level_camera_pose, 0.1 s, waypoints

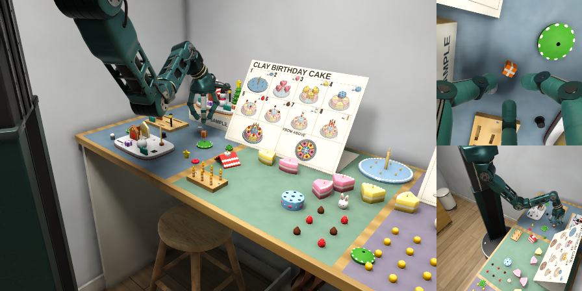R -53 420 1198, 0 100 0, -83 0 -55, 32, tips 0 -25 152, 21 12 152, -21 12 152. Base. Camera 498, 0 41 91, 100 0 0
R487605550500600500417500445032t500500500i500500500m500500500 B500500500

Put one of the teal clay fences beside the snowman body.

R487616550500600500416500445032
